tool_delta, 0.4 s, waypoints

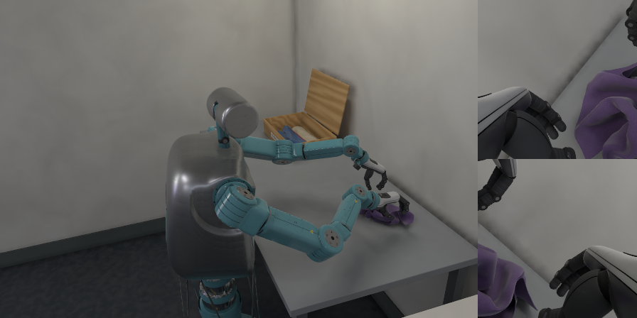R 523 888 1231, 46 88 9, 87 -47 18, 30, tips 15 25 124, 21 69 125, 4 69 125. L 499 882 1422, 0 100 0, -100 0 -6, 24, tips 15 -27 124, 21 -66 125, 4 -66 125. Base. Camera 963, -4 44 90, 100 8 0

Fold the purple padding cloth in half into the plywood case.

R514508536495497506499t500500500 L507486540498500501501t500500500i500500500m500500500
